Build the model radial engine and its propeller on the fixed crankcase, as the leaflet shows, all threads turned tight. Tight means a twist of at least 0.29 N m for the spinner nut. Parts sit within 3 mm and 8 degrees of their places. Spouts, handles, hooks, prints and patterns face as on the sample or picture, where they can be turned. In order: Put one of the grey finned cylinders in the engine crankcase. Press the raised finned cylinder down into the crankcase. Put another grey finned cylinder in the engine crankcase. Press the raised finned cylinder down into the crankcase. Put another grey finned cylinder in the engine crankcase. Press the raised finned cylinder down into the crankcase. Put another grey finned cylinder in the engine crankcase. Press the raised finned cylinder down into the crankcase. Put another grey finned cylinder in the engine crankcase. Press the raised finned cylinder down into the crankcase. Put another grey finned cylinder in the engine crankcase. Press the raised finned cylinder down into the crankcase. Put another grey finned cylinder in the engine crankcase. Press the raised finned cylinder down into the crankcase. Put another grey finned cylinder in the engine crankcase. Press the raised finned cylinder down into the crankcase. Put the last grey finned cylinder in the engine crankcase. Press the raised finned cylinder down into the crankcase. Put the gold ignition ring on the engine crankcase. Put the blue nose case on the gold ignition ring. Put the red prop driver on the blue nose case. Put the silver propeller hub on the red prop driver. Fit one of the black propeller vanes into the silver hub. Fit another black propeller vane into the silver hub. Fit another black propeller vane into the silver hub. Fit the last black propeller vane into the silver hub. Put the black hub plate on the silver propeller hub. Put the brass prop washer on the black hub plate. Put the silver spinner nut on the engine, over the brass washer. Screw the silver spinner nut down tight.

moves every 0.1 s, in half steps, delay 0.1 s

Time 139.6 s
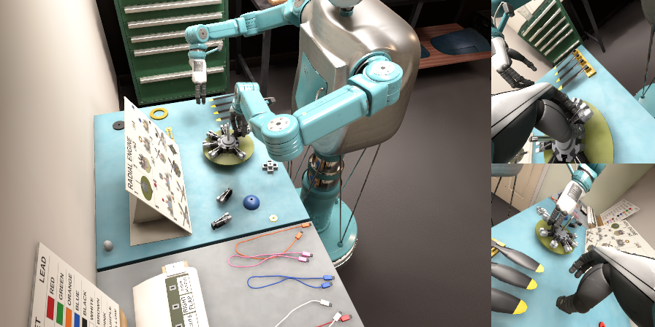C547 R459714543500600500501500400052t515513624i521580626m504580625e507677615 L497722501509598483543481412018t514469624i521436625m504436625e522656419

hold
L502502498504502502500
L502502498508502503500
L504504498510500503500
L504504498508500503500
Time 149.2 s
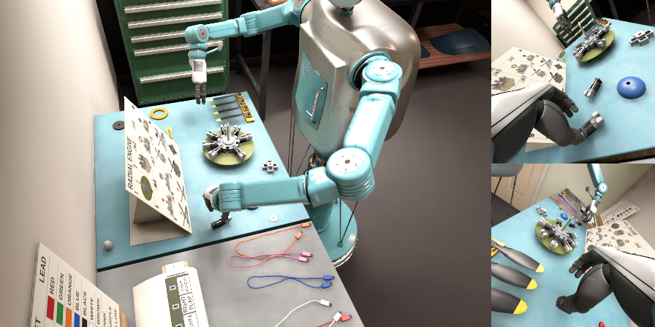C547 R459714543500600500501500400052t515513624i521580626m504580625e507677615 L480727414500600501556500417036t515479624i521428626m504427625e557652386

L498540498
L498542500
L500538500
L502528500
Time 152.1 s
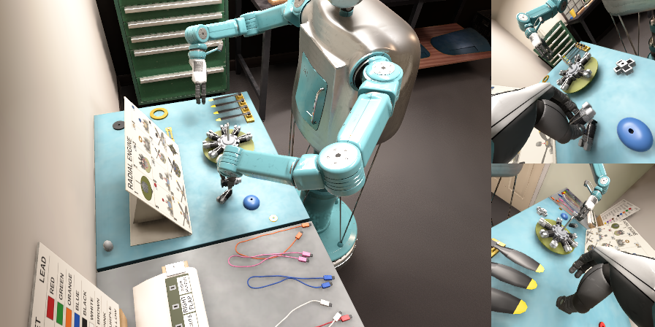C547 R459714543500600500501500400052t515513624i521580626m504580625e507677615 L487722445499600500528500404018t515471624i522438626m505437625e552650388

L525482613500546500500e440496540
L527486613502546500500e439502546
L527488613502546500500e436504556
L528496611500540498500e438508562
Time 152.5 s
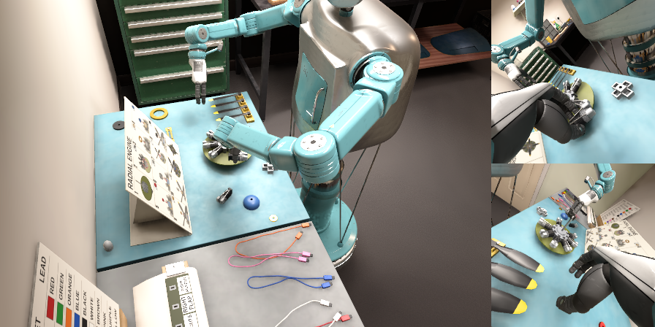C547 R459714543500600500501500400052t515513624i521580626m504580625e507677615 L493718469500600500495500400018t515471624i522438626m505437625e539649396

L526504607500528500500e444510565
L522516586500516500500e459512554
L515524556
L505524527502502500500
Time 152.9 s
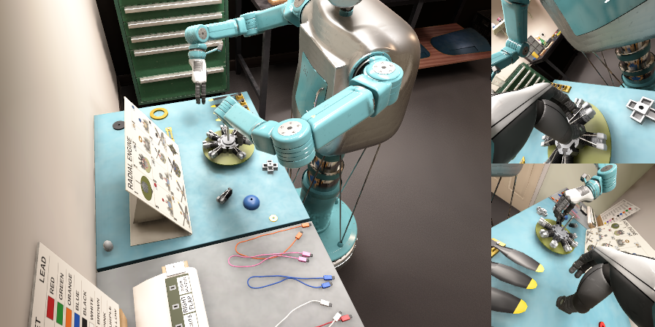C547 R459714543500600500501500400052t515513624i521580626m504580625e507677615 L498720489500600499476499403018t515471624i522438626m505437625e527651409

L501512510
hold
hold
hold
L498504500500496498500
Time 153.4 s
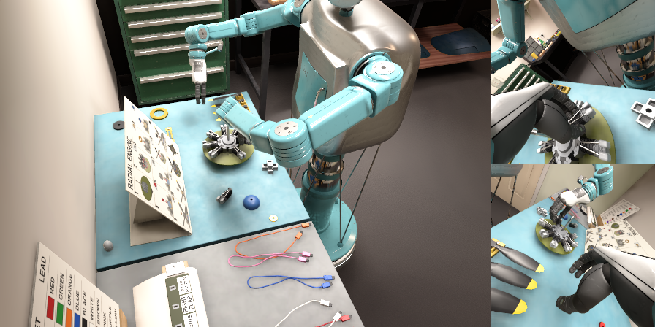C547 R459714543500600500501500400052t515513624i521580626m504580625e507677615 L498722491500600500476500403018t515471624i522438626m505437625e526653411

L496508500500494498500
L498510500502494498500
L498508502
L500506502500500498500
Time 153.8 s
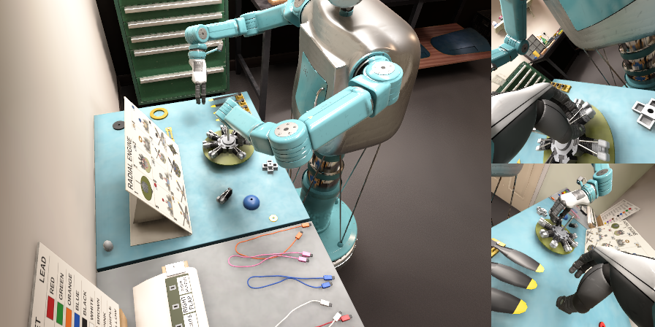C547 R459714543500600500501500400052t515513624i521580626m504580625e507677615 L498724491501600501479501402018t515471624i522438626m505437625e526654411

L500504504498500498500
L500504500498500496500
L498504496499500494500
L498504496499500492500
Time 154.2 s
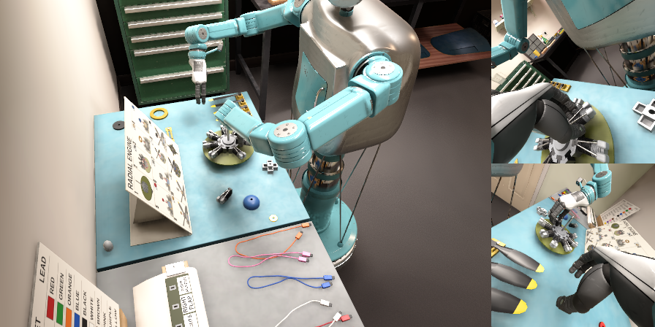C547 R459714543500600500501500400052t515513624i521580626m504580625e507677615 L498725492503600500479501402018t515471624i522438626m505437625e526655412

L498504500497500492500
L498506502497500492500
L498506502499500492500
L498506500498500496500
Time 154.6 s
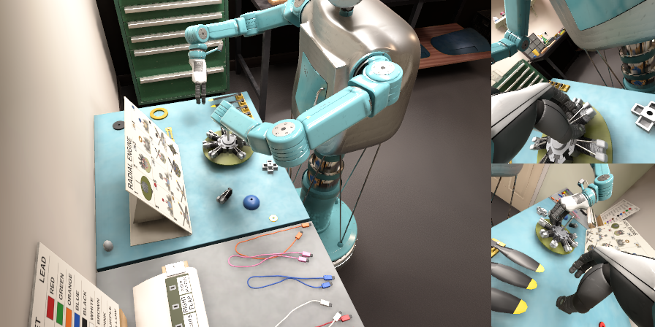C547 R459714543500600500501500400052t515513624i521580626m504580625e507677615 L498725491509600499479501402018t515471624i522438625m505437625e525656414

hold
hold
Lt502486496i499509497m500504499
Lt500499500i500500501m500501500
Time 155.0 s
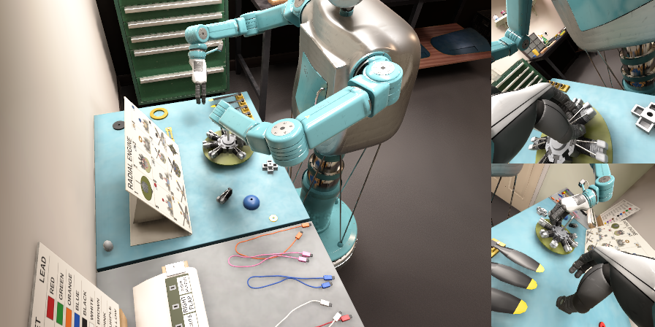C547 R459714543500600500501500400052t515513624i521580626m504580625e507677615 L498725492510599499479501402018t516471624i522438625m505438624e524656415

Lt500501500i500499500m500499500
L500504498t500501500i500498500m500498500
Lt500501499i500498499m500497500
Lt500502500i500497500m500496501
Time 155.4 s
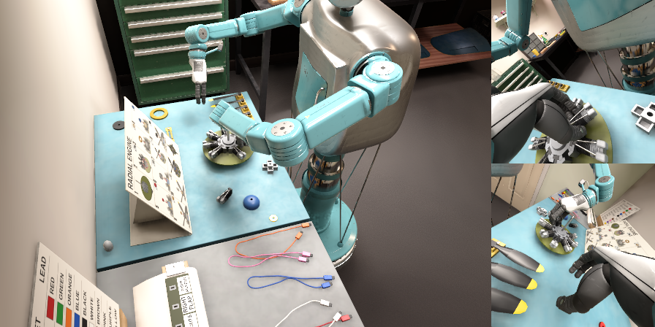C547 R459714543500600500501500400052t515513624i521580626m504580625e507677615 L498725491511599499479501402022t516474624i522436626m505437624e524656415

Lt500508500i500490500m500489502
Lt500512500i500486500m500482502
Li499487500m499479501
Lm499484501
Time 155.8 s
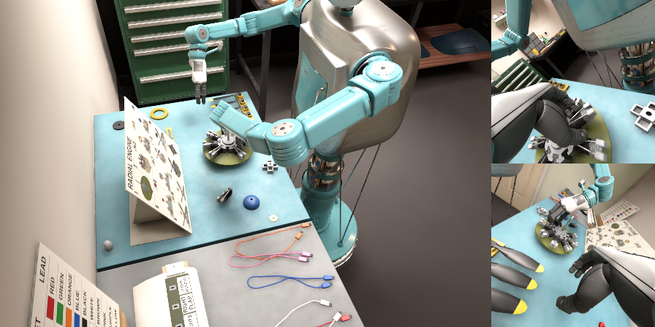C547 R459714543500600500501500400052t515513624i521580626m504580625e507677615 L498725491511599498479501402041t516482624i522425626m505428624e525656415

Lt499504500m499487501
Lt499503500
Lt499501500m499495501
Lm500497502
L500502500
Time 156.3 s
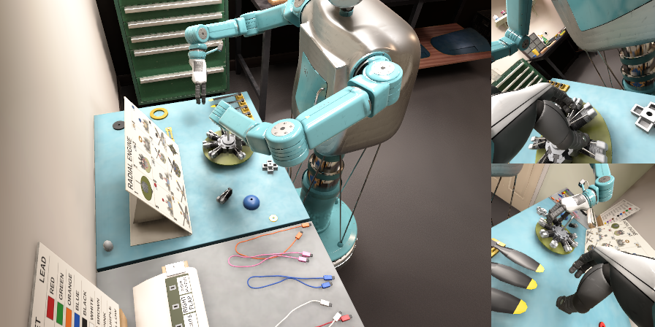C547 R459714543500600500501500400052t515513624i521580626m504580625e507677615 L498725491510599499479501402054t515487624i521420626m504416625e525656415

Lm500499502
L500502500
L500500500m500500501
L500490500m500500501
L500472500m500501500
L500462504502500502500m500503499
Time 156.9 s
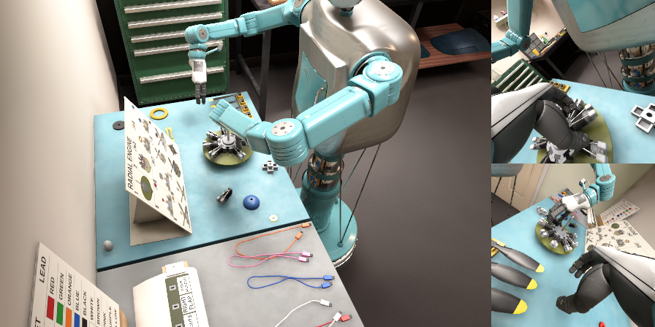C547 R459714543500600500501500400052t515513624i521580626m504580625e507677615 L498723491511599498479501402054t515487624i521420626m504416626e525656415

L499466512503502506500m500503499e496476496
L496478522507502513500
L493490531510504519500m500501500
L493500533512504519500m500501500
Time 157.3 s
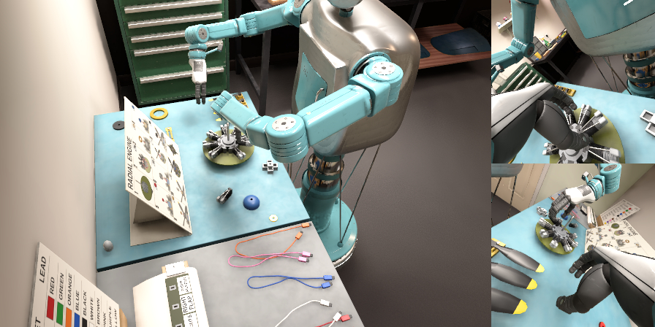C547 R459714543500600500501500400052t515513624i521580626m504580625e507677615 L497717495504600502478503402053t515487624i521420626m504419625e524652414

L495508530512504517500
L498514520509502511500
L499522510
L500526504
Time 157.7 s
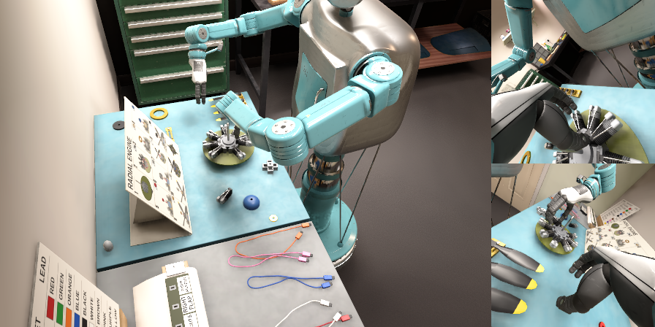C547 R459714543500600500501500400052t515513624i521580626m504580625e507677615 L495719500494599509475507403052t515487624i521420626m504419625e524654414

L498526502t500499500
L498522500
L500514500
L500508500
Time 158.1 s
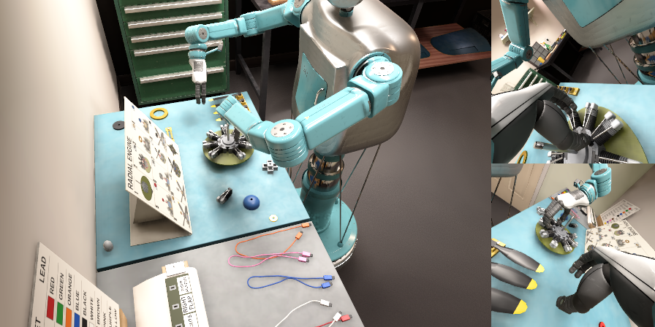C547 R459714543500600500501500400052t515513624i521580626m504580625e507677615 L495723501493599509476507403053t515488624i521420626m504420625e524657415

hold
Lt500498501
hold
L500510500
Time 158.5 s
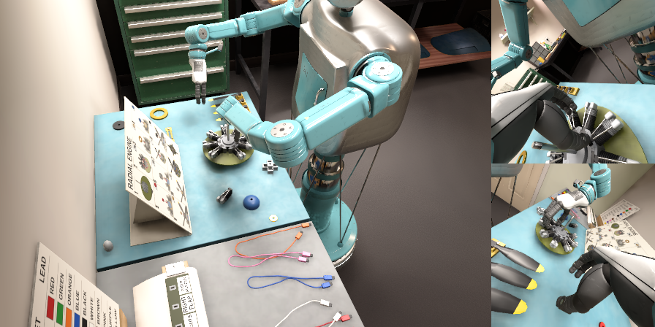C547 R459714543500600500501500400052t515513624i521580626m504580625e507677615 L495724501493599509476507403053t515487625i521420626m504420625e524657415

L500516498t499498500
L498520498
L498522498t499498500
L500524498t499498500
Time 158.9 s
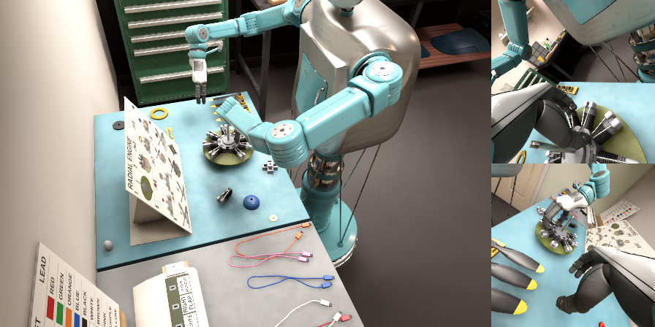C547 R459714543500600500501500400052t515513624i521580626m504580625e507677615 L495725501493599508476507403052t516487625i521420626m504420625e524658416

hold
Lt498498500
Lt498499500
L500522498504502498500
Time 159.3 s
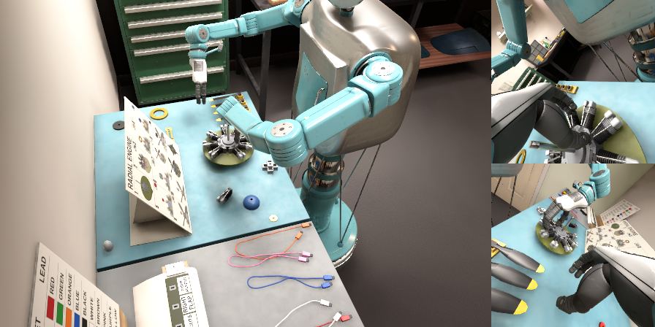C547 R459714543500600500501500400052t515513624i521580626m504580625e507677615 L495725501493599507476505403051t516486624i521420626m504420625e524658416

hold
hold
L502502496t499495500i500505500m500505500e505500494
L505484492
L506470476504498498500t500496500i500505500m500505500
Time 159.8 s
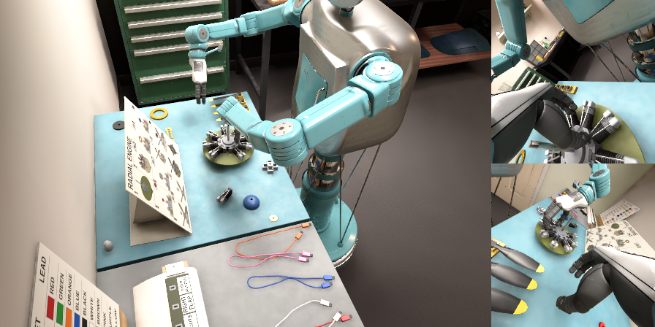C547 R459714543500600500501500400052t515513624i521580626m504580625e507677615 L495724500493599507475505403046t515483624i521422626m504422625e524657416

L510466455502492498500t500497500i500504500m500504500
L513476429500474498500t500492499i500507499m500503499
L511488411498454496500t500499500i500502500m500502500e560464419
L503498402496438496500t500494499i500505499m500503499
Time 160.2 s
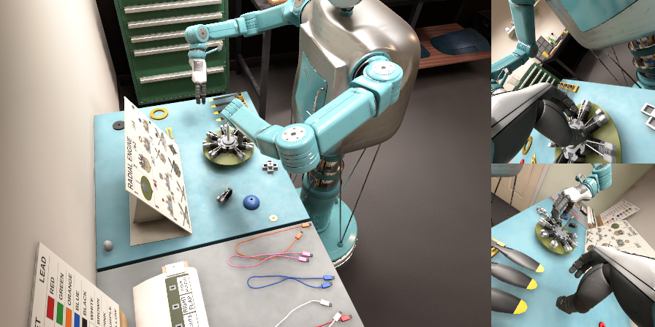C547 R459714543500600500501500400052t515513624i521580626m504580625e507677615 L497719489493599507489506401034t515477624i521429625m504427625e530653406

L495502401497430494500t500502500i500498500m500500501
L489504405497426494500
L483506406499426494500t500503501
L475510407499426494500
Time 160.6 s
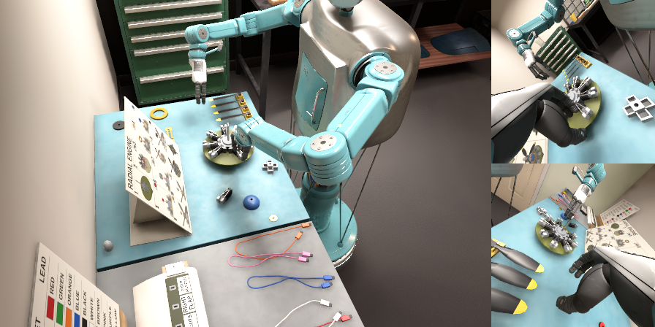C547 R459714543500600500501500400052t515513624i521580626m504580625e507677615 L496719468495600501539503408035t515478624i521428625m504427626e544646392

L469516409499428492500
L462520412501438494500
L458524418500452496500
L464526438500472498500
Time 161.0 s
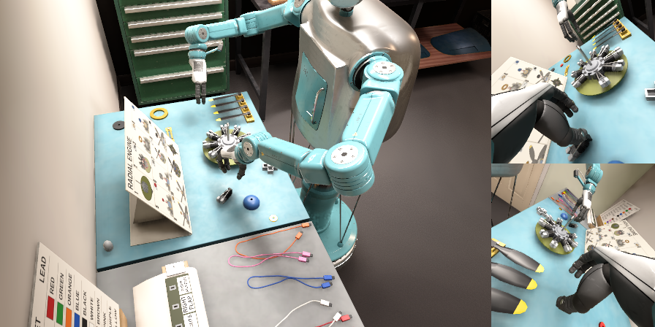C547 R459714543500600500501500400052t515513624i521580626m504580625e507677615 L489723449499600500577501437036t515479624i521428625m504427626e555648386

L475526463500488500500
L487518485
L496508496
hold
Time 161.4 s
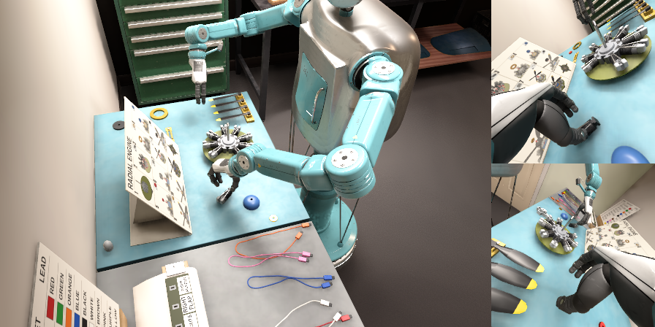C547 R459714543500600500501500400052t515513624i521580626m504580625e507677615 L485727441500600500583500444036t515479624i521428625m504427626e556650385

hold
hold
hold
L502500502
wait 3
L500514498e494500503
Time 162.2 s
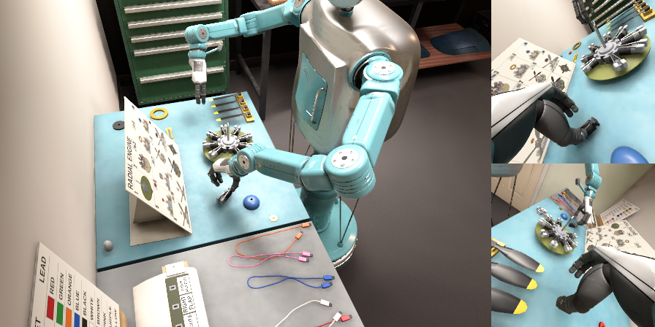C547 R459714543500600500501500400052t515513624i521580626m504580625e507677615 L485727442500600500583501444036t515479624i521428625m504427626e556650386

L500530498
L500538498
L500542498
L500536500
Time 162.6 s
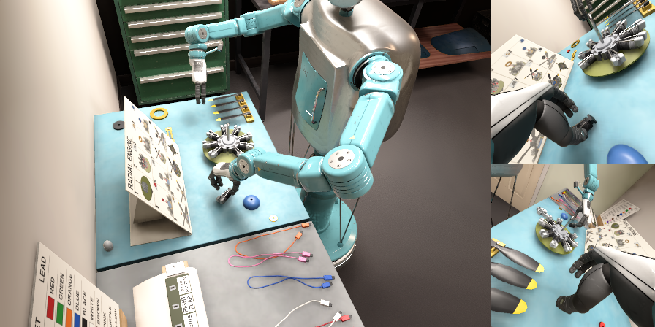C547 R459714543500600500501500400052t515513624i521580626m504580625e507677615 L485732441500600500583501444036t515479624i521428625m504427626e555652386

L500526500
L500514500
hold
hold
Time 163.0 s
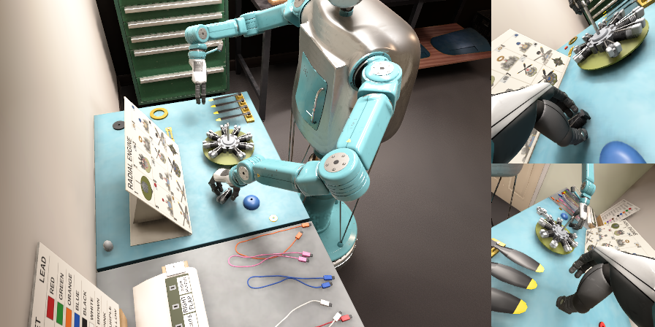C547 R459714543500600500501500400052t515513624i521580626m504580625e507677615 L485738441500600500583500444036t515479624i521428625m504427626e554655387

hold
Lt500494500i500504500m500506499
hold
Li500505500m500506500
Lt500496500i500505500m500505500
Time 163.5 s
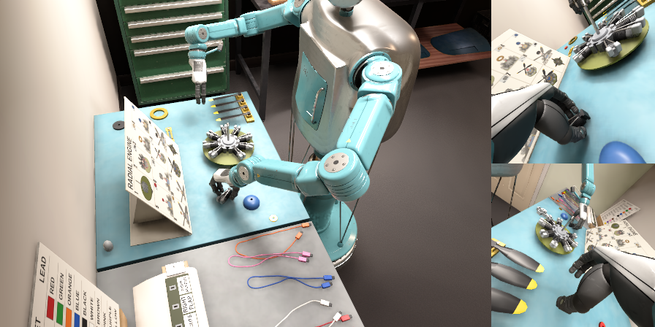C547 R459714543500600500501500400052t515513624i521580626m504580625e507677615 L485738441499600500583501444027t515474624i521431625m504432625e554655387

Lt500496500i500505500m500505500
Lt500496500i500505500m500505500
Lt500501500i500502500m500500499
Lt500491497i500505498m500503498
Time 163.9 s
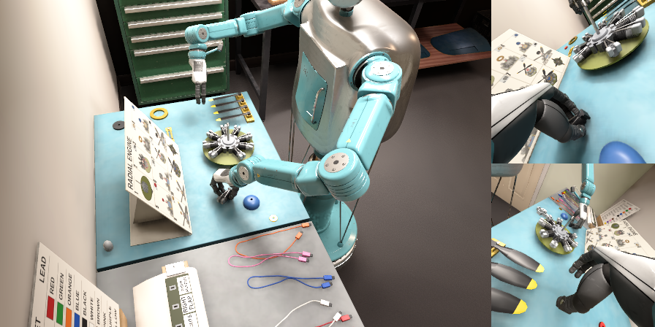C547 R459714543500600500501500400052t515513624i521580626m504580625e507677615 L485738441499600500583501444021t515472625i521436626m504436626e554655387

Lt501480493i500511496m500505497
Lt503473490i499515494m500508497
L500490500i499515495
L500472500t503476492m501509497
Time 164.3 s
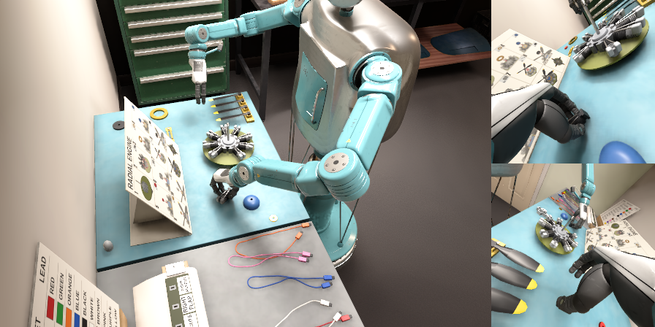C547 R459714543500600500501500400052t515513624i521580626m504580625e507677615 L485738441500600500583500444018t515470624i521436625m504436625e554655387

L499458508500498500500
L498450526500496498500
L499452550498486498500
L499456578498470500500
